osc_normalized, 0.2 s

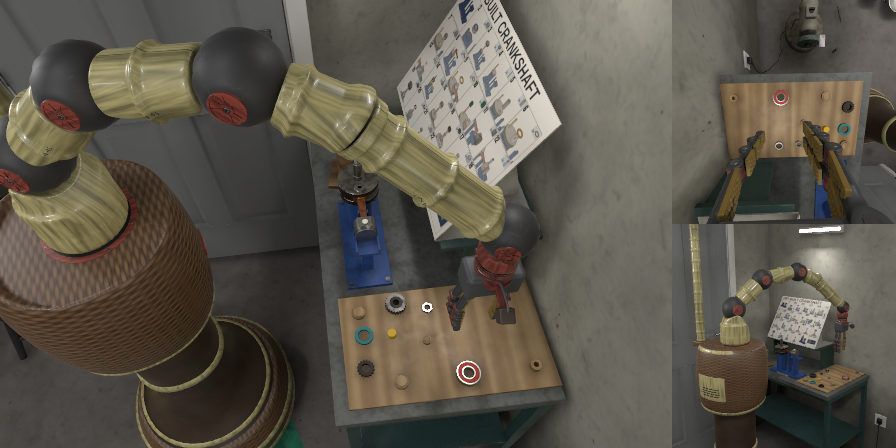R 638 -420 216, -1 1 -100, -96 28 2, 61. Base. Camera 302 -709 1096, 17 55 -82, 92 -39 -7

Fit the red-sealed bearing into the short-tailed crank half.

[-0.009, -0.142, -0.267, 0.000, 0.000, 0.000, 0.08, 0.000, 0.000, 0.000]
